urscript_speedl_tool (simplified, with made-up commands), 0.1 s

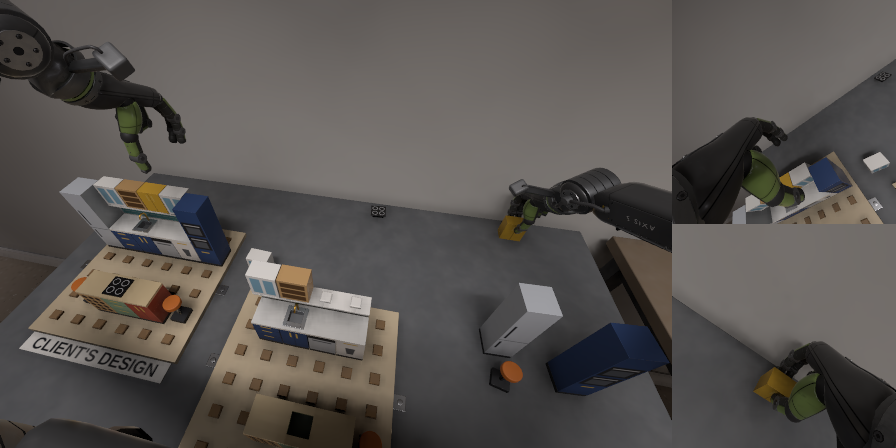R 445 526 490, 0 100 0, 21 0 98, 25, tips 16 27 124, 23 68 125, 6 67 125, -10 40 62, -21 40 55. L -298 279 431, 1 100 -1, -19 -1 -98, 74, tips 15 -2 124, 24 -91 126, 7 -91 126, -10 -40 66, -21 -39 60. Base. Head 12 47. Camera 575, 0 73 68, 100 0 0

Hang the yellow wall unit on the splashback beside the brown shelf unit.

right: speedl(in_tool([0.000, 0.000, 0.000, 0.00, 0.00, 0.00]), a=5)
right: rq_move(227)
right: set_thumb([0.000, 0.000, 0.000])
right: set_index([0.000, 0.000, 0.000])
right: set_middle([0.000, 0.000, 0.000])
right: set_ring([0.001, 0.000, -0.018])
right: set_little([0.001, 0.004, -0.010])
left: speedl(in_tool([0.000, 0.000, 0.000, 0.00, 0.00, 0.00]), a=5)
left: rq_move(59)
left: set_thumb([0.000, 0.000, 0.000])
left: set_index([0.000, 0.000, 0.000])
left: set_middle([0.000, 0.000, 0.000])
left: set_ring([0.000, 0.000, 0.000])
left: set_little([0.000, 0.000, 0.000])
set_base([0.000, 0.000, 0.00])
set_head([0.00, 0.00])
